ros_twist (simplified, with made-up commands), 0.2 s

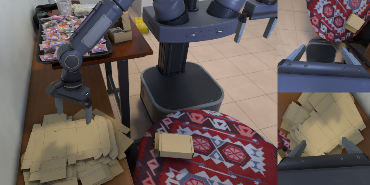R 424 -658 575, 15 -14 -98, -63 -78 1, 110. L 445 -12 803, 0 0 -100, 0 -100 0, 110. Camera 1001 -589 1155, -72 22 -66, 28 96 0

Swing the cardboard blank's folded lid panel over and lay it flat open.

right_twist: {linear: {x: 0.005, y: 0.013, z: 0.010}, angular: {x: 0.00, y: 0.00, z: 0.00}}
right_gripper: {position: 0.110}
left_twist: {linear: {x: 0.000, y: 0.000, z: 0.000}, angular: {x: 0.00, y: 0.00, z: 0.00}}
left_gripper: {position: 0.110}
